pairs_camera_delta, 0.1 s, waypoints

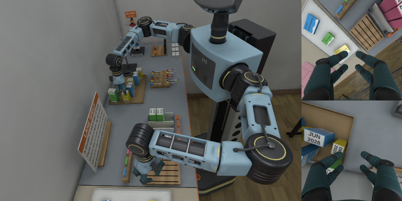R -180 -59 1119, 8 71 70, 19 68 -71, 41, tips 19 -29 131, 19 29 131, -19 28 131, -19 -29 131. L -1 263 650, 12 71 70, 74 -53 41, 17, tips 19 16 131, 19 -16 131, -19 -17 131, -19 16 131. Base. Camera 1656, -12 -71 -70

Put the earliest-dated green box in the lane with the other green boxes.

R: position x=-59 y=-20 z=+39 rotation rx=+2.1 ry=+13.8 rz=+11.5 thumb thumb_x=+0 thumb_y=+0 thumb_z=+0 index index_x=+0 index_y=+0 index_z=+0 middle middle_x=+0 middle_y=+0 middle_z=+0 ring ring_x=+0 ring_y=+0 ring_z=+0 | L: position x=+0 y=+0 z=+0 rotation rx=-0.1 ry=-0.7 rz=-0.6 grip=+1 thumb thumb_x=+0 thumb_y=+0 thumb_z=+0 index index_x=+0 index_y=+0 index_z=+0 middle middle_x=+0 middle_y=+1 middle_z=+0 ring ring_x=+0 ring_y=-1 ring_z=+0 | base forward=+0 left=+0 turn_left=+0.0
